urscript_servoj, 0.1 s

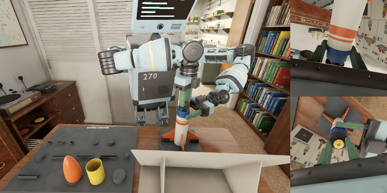R joints 112 10 -85 81 -81 98 -137, 470 -2 245, 0 1 -100, -48 87 1, 33. L joints -66 144 52 106 61 25 -154, 469 -1 187, 18 -97 -17, 98 18 0, 55. Torso joints 500. Base. Camera 910 -275 521, -87 20 -45, 23 97 -2
servoj([1.9633, 0.1819, -1.4894, 1.4161, -1.4065, 1.7044, -2.3946]) # right
rq_move(177) # right
servoj([-1.1502, 2.5140, 0.9119, 1.8563, 1.0566, 0.4383, -2.6850]) # left
rq_move(127) # left
set_torso([0.500])
set_base([0.000, 0.000, 0.0000])

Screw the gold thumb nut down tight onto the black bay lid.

servoj([1.9474, 0.1848, -1.4665, 1.4224, -1.4257, 1.7160, -2.7763]) # right
rq_move(184) # right
servoj([-1.1515, 2.5142, 0.9127, 1.8558, 1.0569, 0.4384, -2.6861]) # left
rq_move(141) # left
